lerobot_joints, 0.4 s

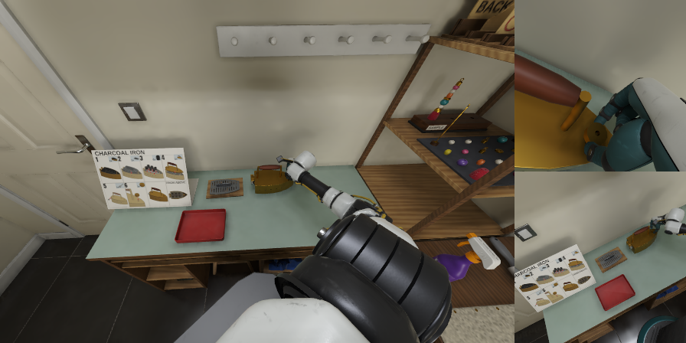R joints -2 48 79 27 -48 50, 420 -597 90, 10 11 -99, 70 -71 0, 10, tips 15 29 124, 16 65 125, 7 44 65, -10 41 58, -22 41 53. Torso joints 458. Base. Camera 50 -59 761, 53 -46 -72, -66 -75 0
{"j1.pos": -2.3, "j2.pos": 48.3, "j3.pos": 79.5, "j4.pos": 27.4, "j5.pos": -48.1, "j6.pos": 50.2, "grip.pos": 10, "thumb_x.pos": 15.4, "thumb_y.pos": 29.4, "thumb_z.pos": 123.9, "index_x.pos": 16.2, "index_y.pos": 64.9, "index_z.pos": 125.2, "middle_x.pos": 6.7, "middle_y.pos": 43.9, "middle_z.pos": 65.4, "ring_x.pos": -9.7, "ring_y.pos": 40.7, "ring_z.pos": 58.2, "little_x.pos": -21.5, "little_y.pos": 40.7, "little_z.pos": 52.8, "t1.pos": 457.7, "forward.pos": 0.0, "left.pos": 0.0, "turn_left.pos": 0.0}

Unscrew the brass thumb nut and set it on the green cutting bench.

{"j1.pos": 2.0, "j2.pos": 53.9, "j3.pos": 71.8, "j4.pos": 63.5, "j5.pos": -44.7, "j6.pos": -3.4, "grip.pos": 0, "thumb_x.pos": 16.5, "thumb_y.pos": 43.6, "thumb_z.pos": 120.0, "index_x.pos": 17.5, "index_y.pos": 50.1, "index_z.pos": 120.3, "middle_x.pos": 6.7, "middle_y.pos": 44.9, "middle_z.pos": 62.4, "ring_x.pos": -10.6, "ring_y.pos": 42.2, "ring_z.pos": 56.3, "little_x.pos": -21.6, "little_y.pos": 42.0, "little_z.pos": 51.0, "t1.pos": 457.7, "forward.pos": -0.1, "left.pos": -0.1, "turn_left.pos": 0.0}
